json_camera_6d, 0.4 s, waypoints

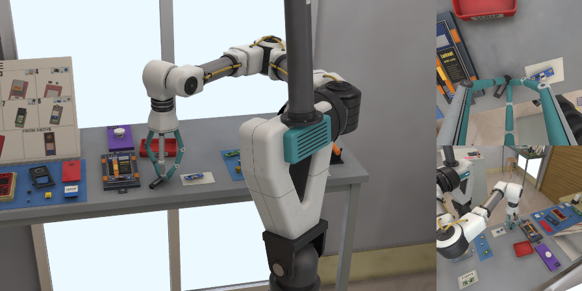R -147 82 1738, 0 89 46, 83 26 -49, 7, tips 0 -17 199, 6 4 199, -6 4 198. Base. Camera 901, 0 -89 -46
{"arm": {"position": [-0.147, 0.082, 1.738], "rotation": [0.552, -0.381, 0.742, 0.834, 0.256, -0.489], "gripper": 0.007, "thumb": [0.000, -0.017, 0.199], "index": [0.006, 0.004, 0.199], "middle": [-0.006, 0.004, 0.198]}, "base": [0.000, 0.000, 0.000]}

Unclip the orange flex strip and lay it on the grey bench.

{"arm": {"position": [-0.153, 0.060, 1.729], "rotation": [0.485, -0.405, 0.775, 0.874, 0.229, -0.428], "gripper": 0.032, "thumb": [0.000, -0.023, 0.200], "index": [0.020, 0.011, 0.200], "middle": [-0.020, 0.011, 0.199]}, "base": [0.000, 0.000, 0.000]}
